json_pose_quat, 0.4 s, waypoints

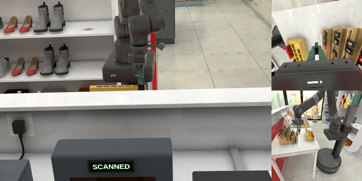R 575 110 164, 1 0 -100, 100 -1 1, 11. Base. Camera 2020 252 751, -91 -10 -40, -9 99 -5
{"arm": {"position": [0.575, 0.110, 0.164], "rotation": [0.001, 0.710, 0.704, 0.003], "gripper": 0.011}, "base": [0.000, 0.000, 0.000]}

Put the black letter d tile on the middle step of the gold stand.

{"arm": {"position": [0.444, 0.092, 0.150], "rotation": [-0.002, 0.701, 0.713, -0.001], "gripper": 0.007}}
